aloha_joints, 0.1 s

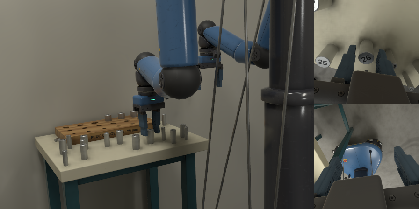R joints -4 17 96 0 -113 4, 526 -182 140, 0 0 -100, 0 -100 0, 94. L joints -10 -12 112 0 -100 19, 357 166 43, 0 0 -100, 16 -99 0, 38. Torso joints 807. Base. Camera -715 649 358, 89 -42 -19, -44 -90 -5
[-0.176, -0.207, 1.948, 0.001, -1.742, 0.340, 0.41, -0.075, 0.291, 1.677, 0.000, -1.969, 0.074, 1.00, 0.807, 0.000, 0.000, 0.000]

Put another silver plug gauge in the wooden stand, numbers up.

[-0.179, -0.206, 1.942, 0.001, -1.736, 0.342, 0.00, -0.074, 0.291, 1.677, 0.000, -1.969, 0.074, 1.00, 0.807, 0.000, 0.000, 0.000]
